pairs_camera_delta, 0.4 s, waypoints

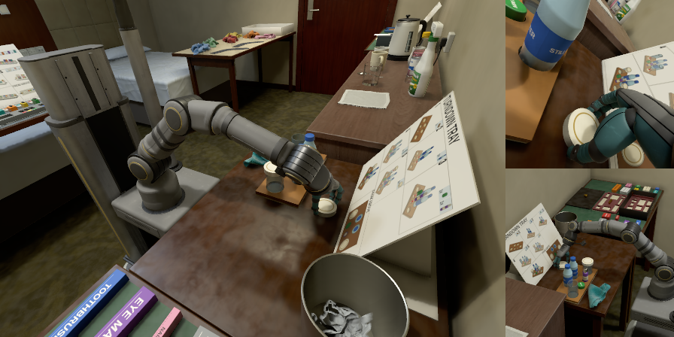R 189 98 645, 7 81 58, 81 -38 45, 53, tips 13 8 105, 18 74 106, 3 74 105. Base. Camera 481, -7 -81 -58

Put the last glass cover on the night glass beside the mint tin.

position x=-2 y=-33 z=-22 rotation rx=+0.0 ry=+0.2 rz=+0.1 grip=-15 thumb thumb_x=+1 thumb_y=+11 thumb_z=-1 index index_x=+0 index_y=-7 index_z=+0 middle middle_x=+0 middle_y=-3 middle_z=+0 | base forward=+0 left=+0 turn_left=+0.0
